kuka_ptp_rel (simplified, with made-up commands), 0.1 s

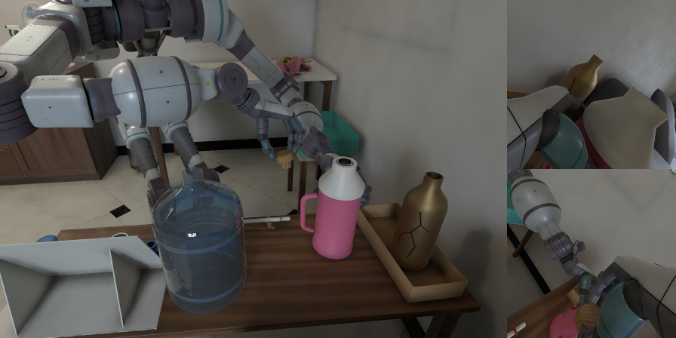R joints 108 34 -91 119 55 -45 11, 615 124 323, 23 10 -97, 19 97 14, 43, tips 21 25 153, 30 88 154, 6 89 154. L joints 37 49 -30 104 -19 -15 144, 744 246 186, 53 -78 -33, -82 -57 0, 110, tips 22 11 153, 30 -120 155, 6 -120 155. Torso joints 335. Camera 1177 -389 696, -70 51 -50, 60 80 -2

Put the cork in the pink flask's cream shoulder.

R: PTP_REL {A1 1.32, A2 -2.94, A3 0.64, A4 -4.11, A5 3.65, A6 -1.44, A7 -0.58}
R: GRIP(28.5)
L: GRIP(95.5)
